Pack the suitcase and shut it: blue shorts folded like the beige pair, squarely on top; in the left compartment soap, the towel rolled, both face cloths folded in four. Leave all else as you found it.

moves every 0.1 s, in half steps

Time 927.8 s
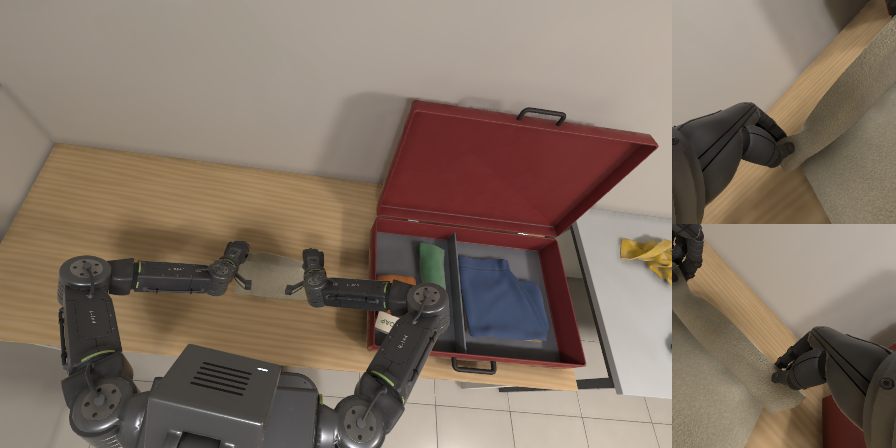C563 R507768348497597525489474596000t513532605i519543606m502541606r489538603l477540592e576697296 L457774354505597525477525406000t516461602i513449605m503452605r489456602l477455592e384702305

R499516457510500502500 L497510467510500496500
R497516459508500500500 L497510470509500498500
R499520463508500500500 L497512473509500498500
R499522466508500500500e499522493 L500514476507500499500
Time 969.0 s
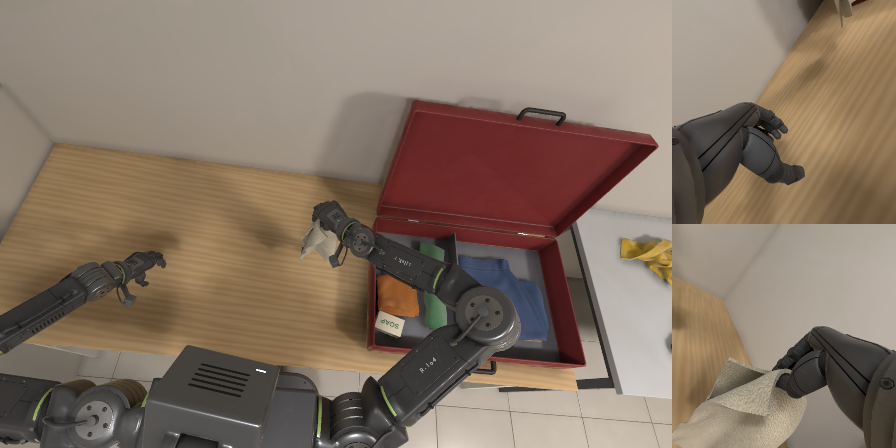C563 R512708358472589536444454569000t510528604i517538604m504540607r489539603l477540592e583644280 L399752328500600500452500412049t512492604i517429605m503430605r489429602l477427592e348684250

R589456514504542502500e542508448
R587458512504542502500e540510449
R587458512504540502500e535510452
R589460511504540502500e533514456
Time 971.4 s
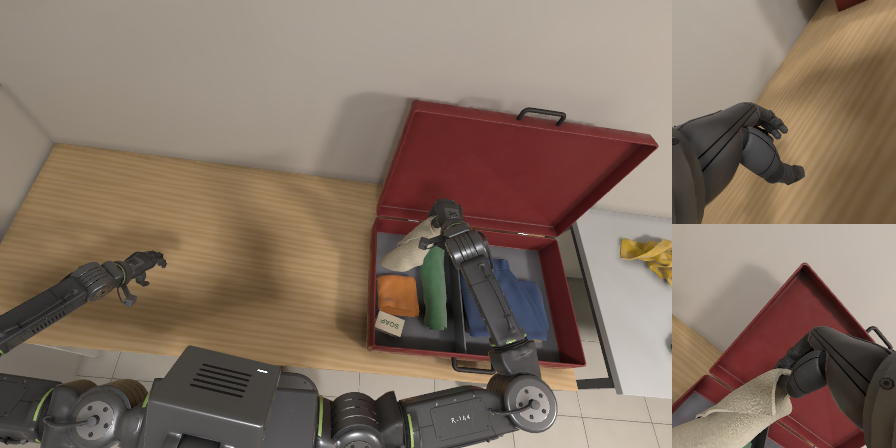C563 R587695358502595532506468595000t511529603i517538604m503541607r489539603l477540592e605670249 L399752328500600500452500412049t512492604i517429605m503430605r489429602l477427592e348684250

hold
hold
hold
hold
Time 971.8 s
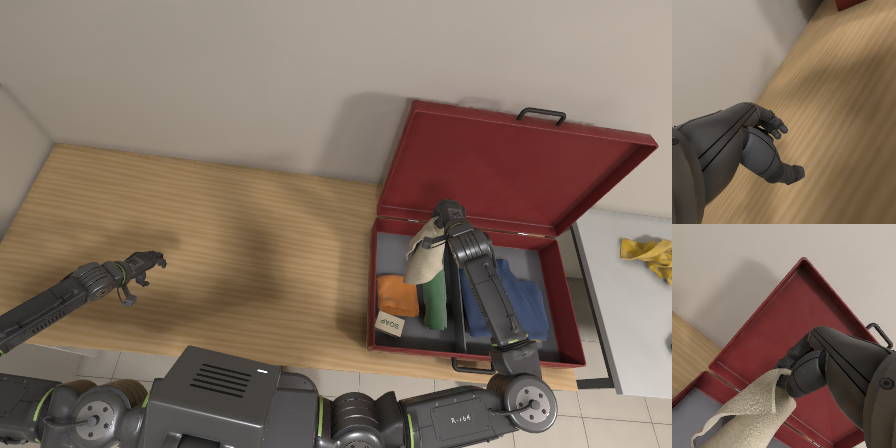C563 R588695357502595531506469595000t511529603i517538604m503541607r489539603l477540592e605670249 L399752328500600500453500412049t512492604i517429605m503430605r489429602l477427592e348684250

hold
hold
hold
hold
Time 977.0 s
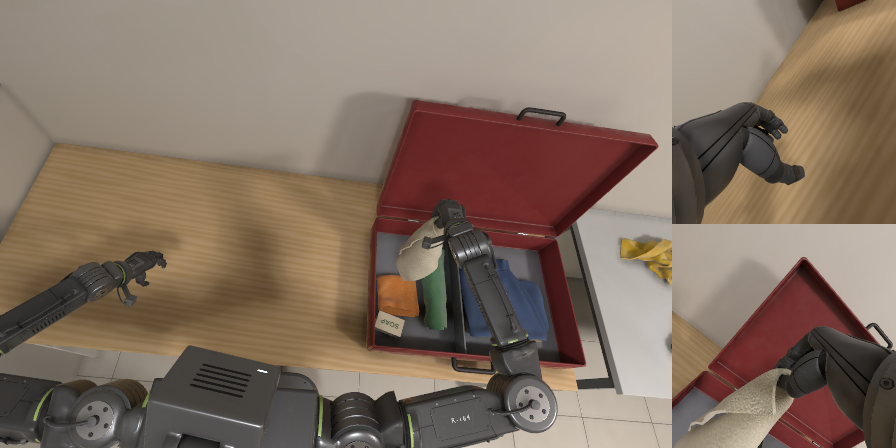C563 R588695357502595531506469595000t511529603i517538604m503541607r489539603l477540592e605670249 L399752328500600500453500412049t512492604i517429605m503430605r489429602l477427592e348684250

hold
hold
hold
hold
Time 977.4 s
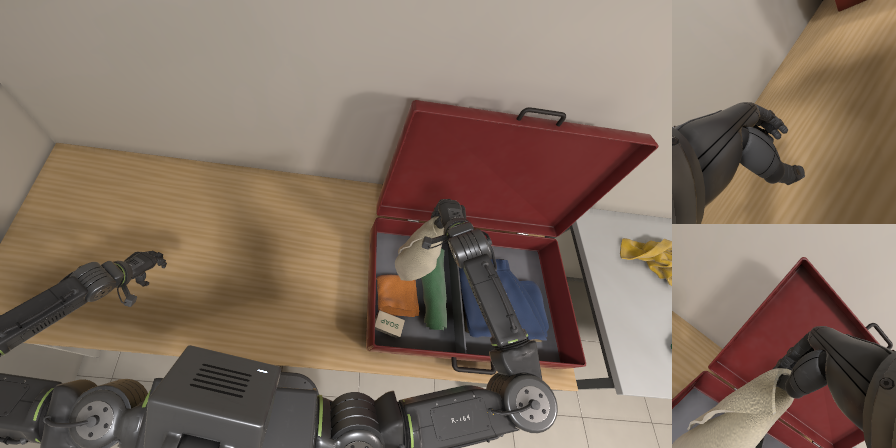C563 R588695357502595531506469595000t511529603i517538604m503541607r489539603l477540592e605670249 L399752328500600500453500412049t512492604i517429605m503430605r489429602l477427592e348684250

hold
hold
hold
hold
hold
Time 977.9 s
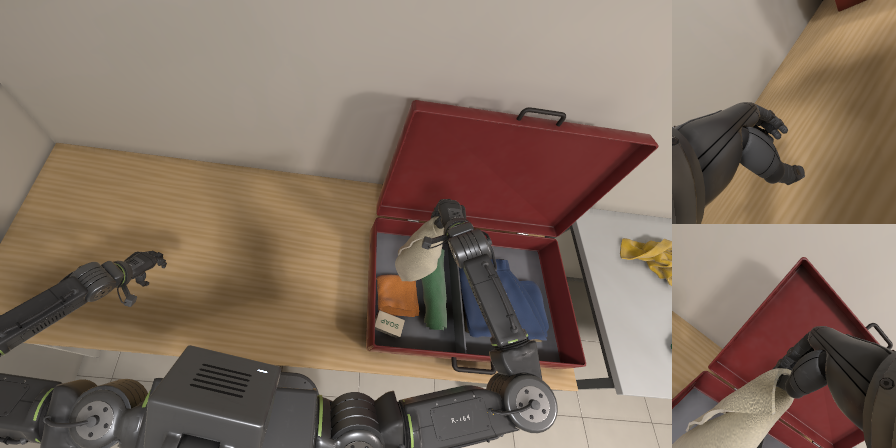C563 R588695357502595531506469595000t511529603i517538604m503541607r489539603l477540592e605670249 L399752328500600500453500412049t512492604i517429605m503430605r489429602l477427592e348684250

hold
hold
hold
hold
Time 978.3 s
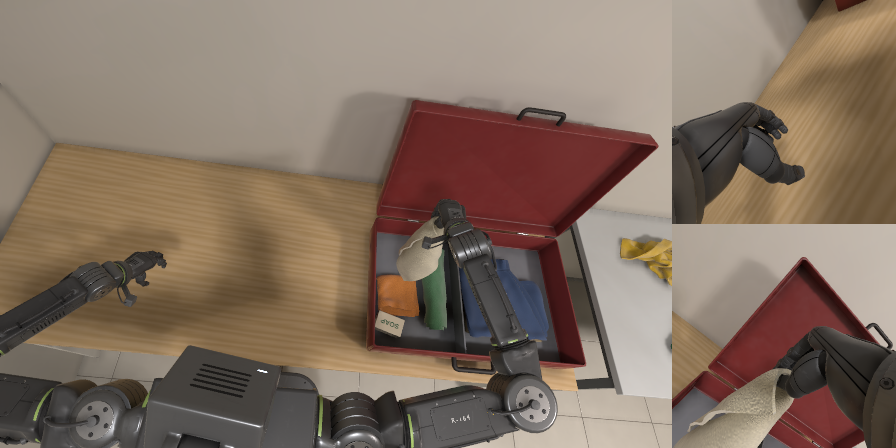C563 R588695357502595531506469595000t511529603i517538604m503541607r489539603l477540592e605670249 L399752328500600500453500412049t512492604i517429605m503430605r489429602l477427592e348684250

hold
hold
hold
hold
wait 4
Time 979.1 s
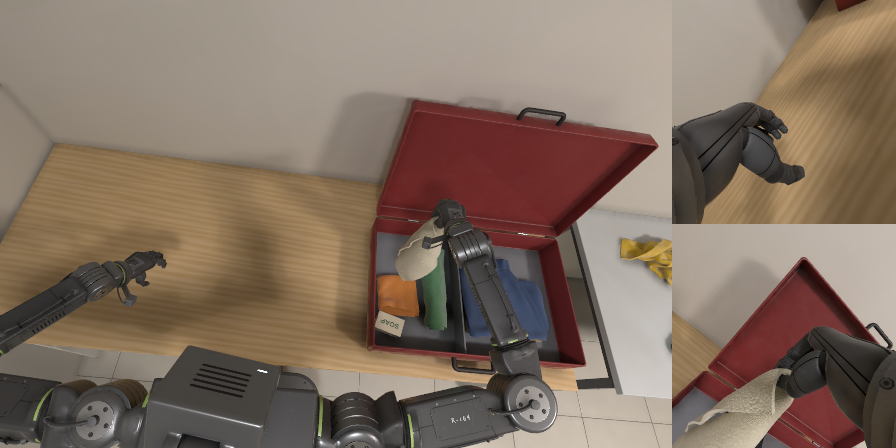C563 R588695357502595531506469595000t511529603i517538604m503541607r489539603l477540592e605670249 L399752328500600500453500412049t512492604i517429605m503430605r489429602l477427592e348684250

R494482497506500500500
R489468497510500499500
R486454497514500501500
R483450496516500499500
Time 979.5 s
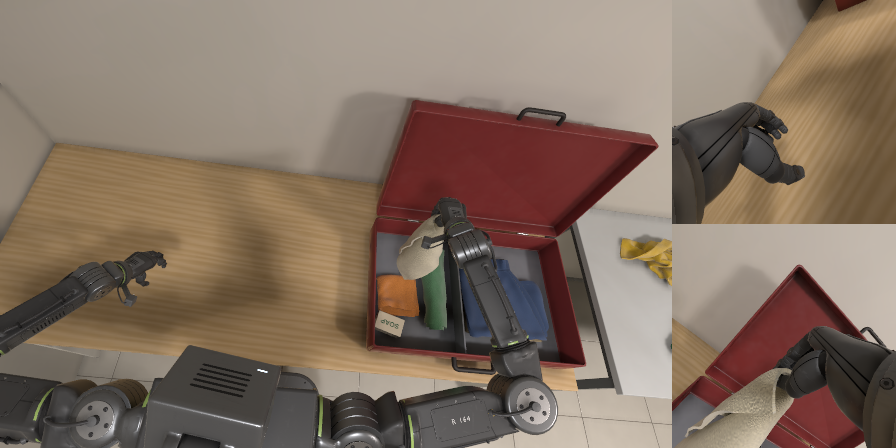C563 R587692358502594535506465594000t511529603i517538604m503541607r489539603l477540592e605670249 L399752328500600500452500412049t512492604i517429605m503430605r489429602l477427592e348684250

R480452496517500501500
R472458496516500499500
R462466497513500499500
R451474497
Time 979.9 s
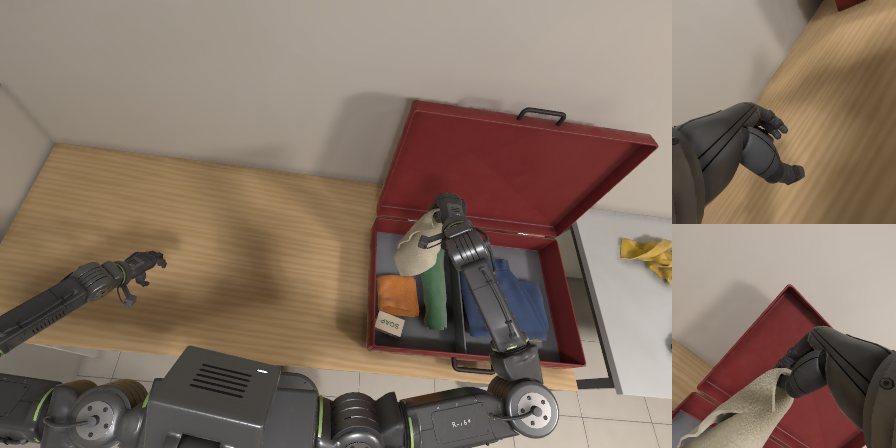C563 R583685358503590543506457590000t511529603i517538604m503541607r489539603l477540592e605670248 L399752328500600500453500412049t512492604i517429605m503430605r489429602l477427592e348684250

R438484497506500500500
R429490497
R427492497
R425494498503498500500e489470526
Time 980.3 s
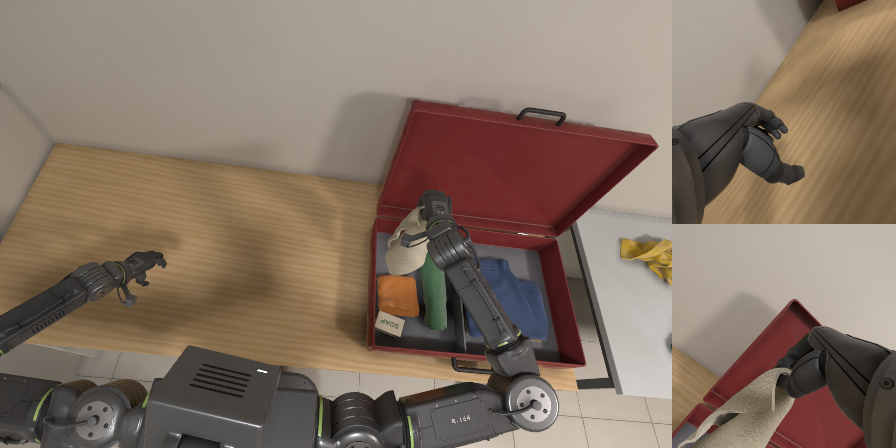C563 R572682358503589545506455589000t511529603i517538604m503541607r489539603l477540592e604668251 L399752328500600500453500412049t512492604i517429605m503430605r489429602l477427592e348684250

R425496498
R424496497503498500500
R424498497503500500500
R424500497
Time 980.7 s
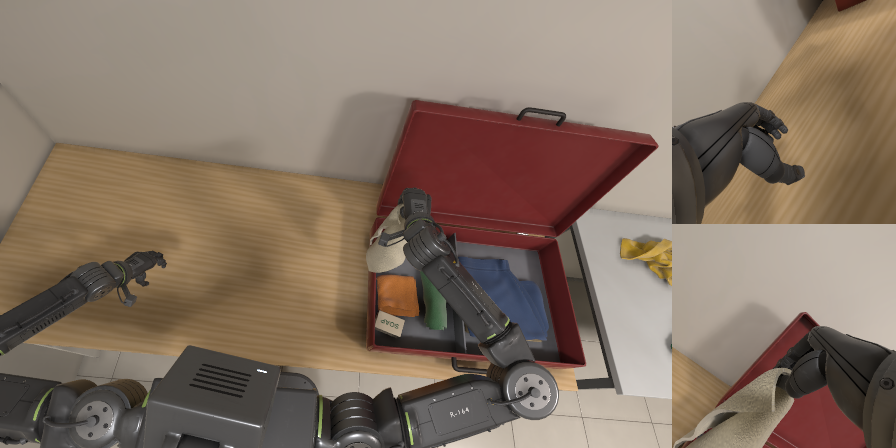C563 R560682358503589546505454589000t511529603i517538604m503541607r489539603l477540592e602663256 L399752328500600500453500412049t512492604i517429605m503430605r489429602l477427592e348683250

R422506495
R424510494
R422518493e474474546
R422520493e473470544
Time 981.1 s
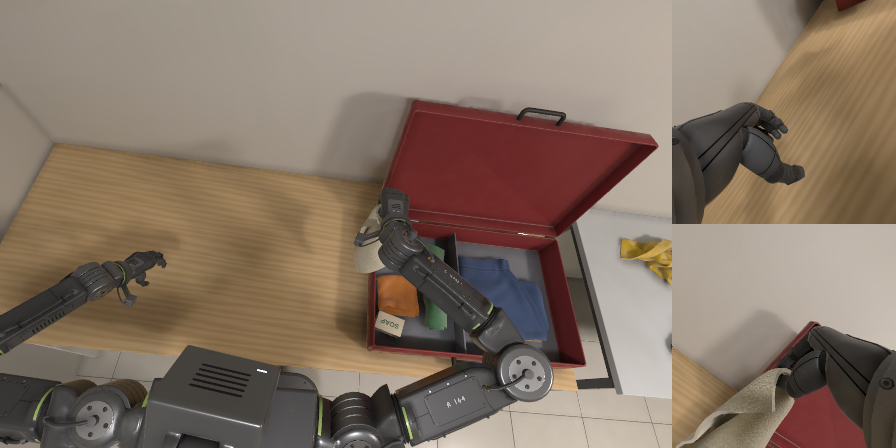C563 R548684358503588547506453588000t511529603i517538604m503541607r489539603l477540592e599659263 L399752328500600500453500412049t512492604i517429605m503430605r489429602l477427592e348684250

R422524493
R424524491
R425524493
R428526493
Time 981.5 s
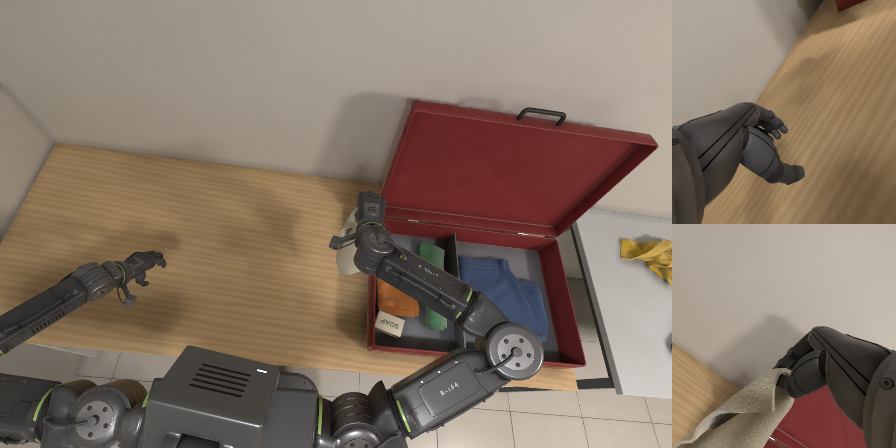C563 R535688357503588547506453588000t511529603i517538604m503541607r489539603l477540592e594655271 L399752328500600500453500412049t512492604i517429605m503430605r489429602l477427592e348684250

R434528493
R439530493
R445530496499500501500e463488545
R448530496
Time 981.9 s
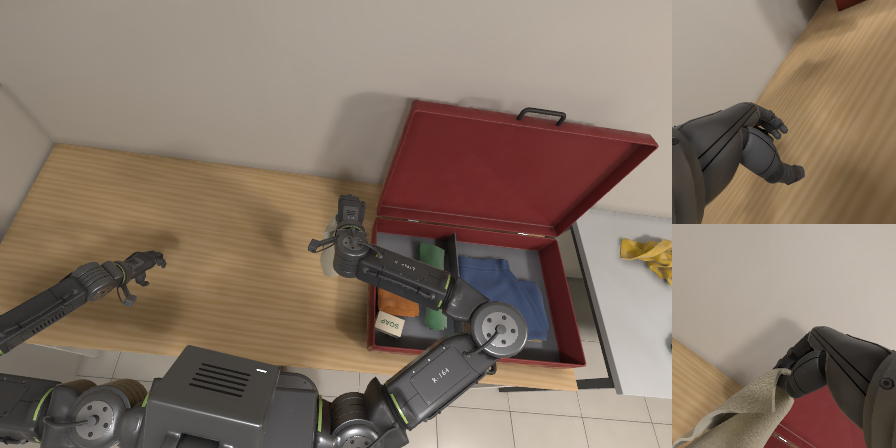C563 R525692357503589546506453588000t511529603i517538604m503541607r489539603l477540592e588653279 L399752329500600500453500412049t512492604i517429605m503430605r489429602l477427592e348684250

R451532497497500500500
R451532497
R452532498497498500500
R452532498
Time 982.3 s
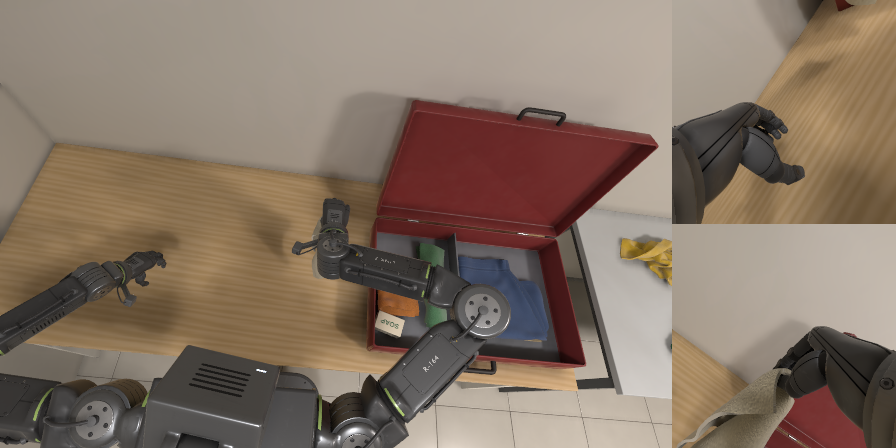C563 R516698357503589545506455589000t511529603i517538604m503541607r489539603l477540592e582652286 L399752328500600500453500412049t512492604i517429605m503430605r489429602l477427592e348684250

R453532497
R456532497499500501500e457502539
R468522497
R483512496499500501500
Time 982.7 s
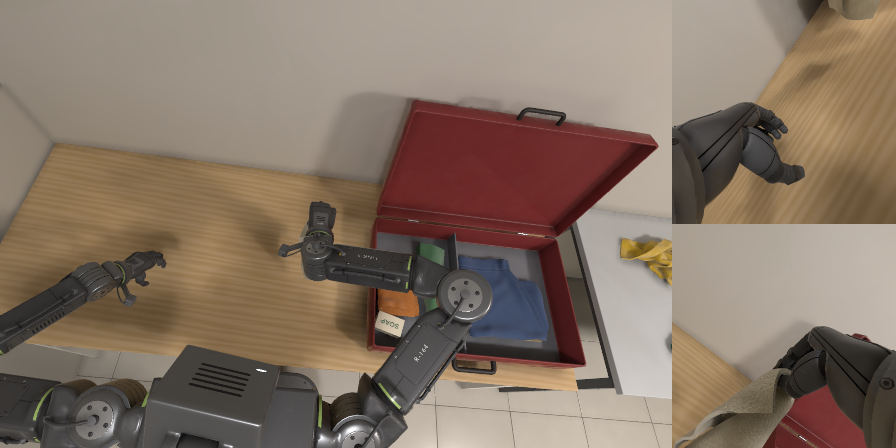C563 R509703357503590544505456589000t511529603i517538604m503541607r489539603l477540592e576653292 L399752329500600500453500412049t512492604i517429605m503430605r489429602l477427592e348684250

hold
hold
hold
hold
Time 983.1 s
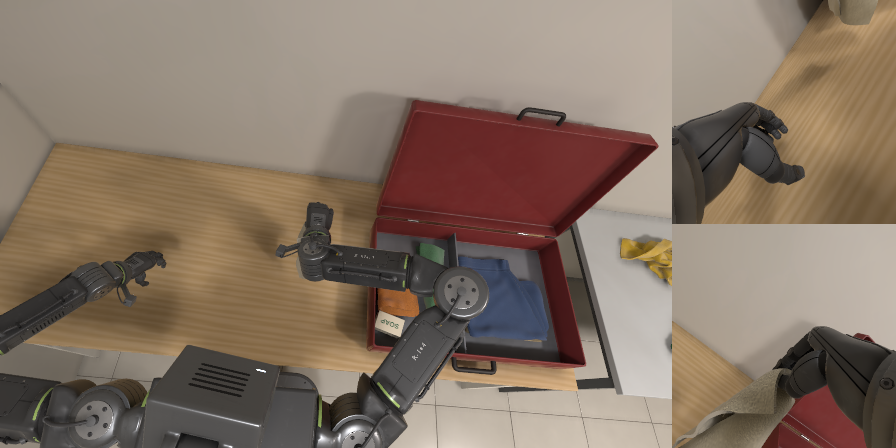C563 R508704357502590544506456590000t511529603i517538604m503541607r489539603l477540592e575653293 L399752328500600500452500412049t512492604i517429605m503430605r489429602l477427592e348684250

R501498499
hold
hold
hold
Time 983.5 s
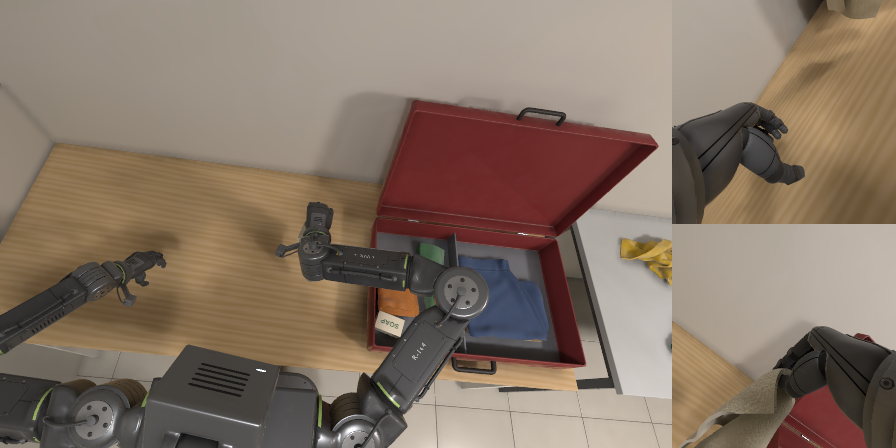C563 R508704357502590544506456590000t511529603i517538604m503541607r489539603l477540592e575653293 L399752329500600500453500412049t512492604i517429605m503430605r489429602l477427592e348684250

hold
hold
hold
hold
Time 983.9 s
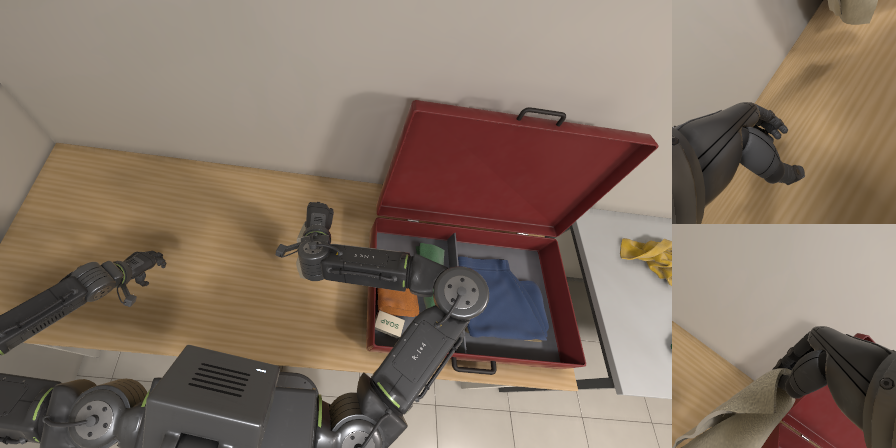C563 R508704357502590544506456590000t511529603i517538604m503541607r489539603l477540592e575653293 L399752328500600500453500412049t512492604i517429605m503430605r489429602l477427592e348684250

hold
hold
hold
hold
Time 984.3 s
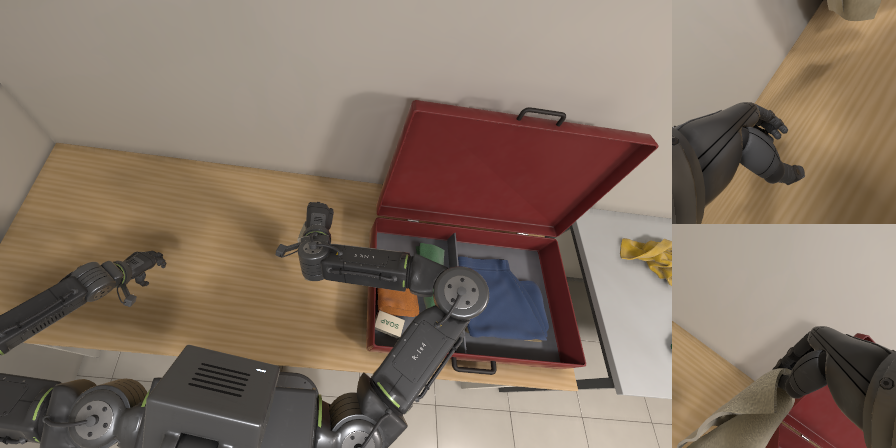C563 R508704357502590544506456590000t511529603i517538604m503541607r489539603l477540592e575653293 L399752328500600500453500412049t512492604i517429605m503430605r489429602l477427592e348684250

hold
hold
hold
hold
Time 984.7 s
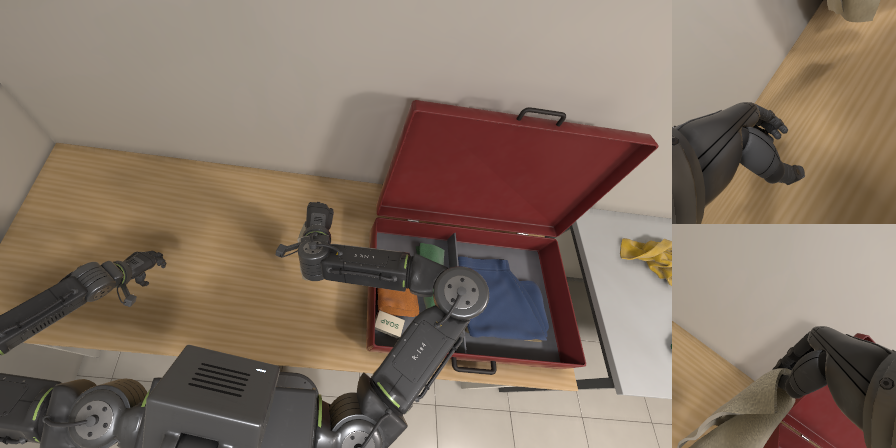C563 R508704357502590544506456590000t511529603i517538604m503541607r489539603l477540592e575653293 L399752328500600500453500412049t512492604i517429605m503430605r489429602l477427592e348684250

hold
hold
hold
hold
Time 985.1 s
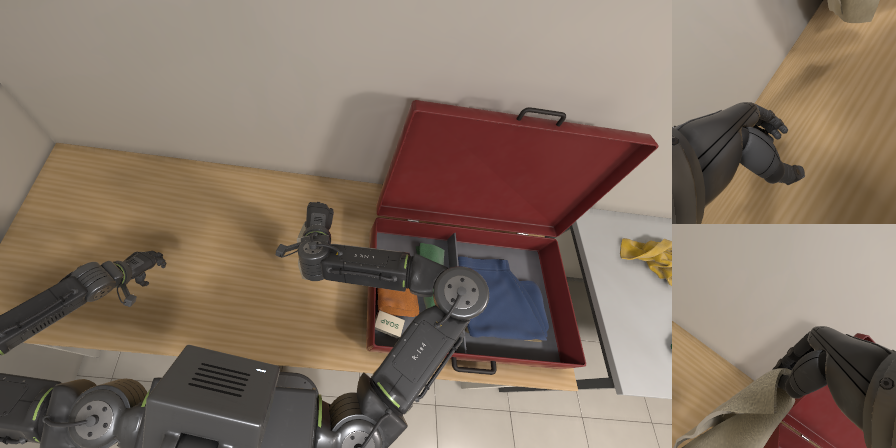C563 R508704357502590544506456590000t511529603i517538604m503541607r489539603l477540592e575653293 L399752328500600500453500412049t512492604i517429605m503430605r489429602l477427592e348684250

hold
hold
hold
hold
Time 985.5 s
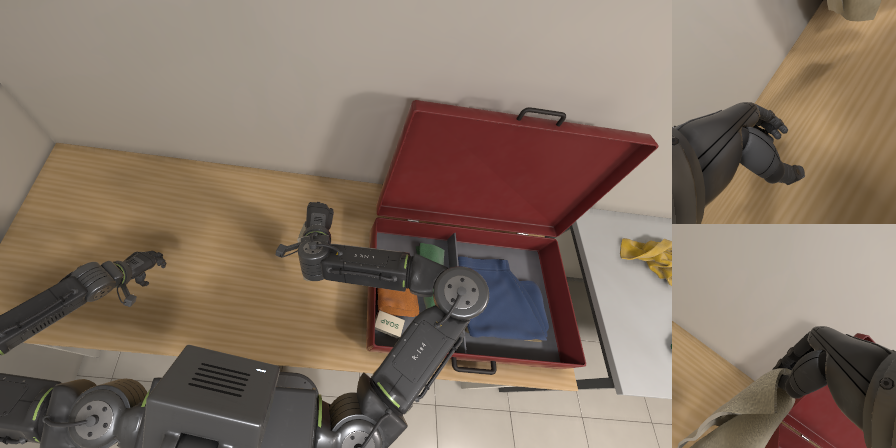C563 R508704357502590544506456590000t511529603i517538604m503541607r489539603l477540592e575653293 L399752328500600500453500412049t512492604i517429605m503430605r489429602l477427592e348684250

hold
hold
hold
hold
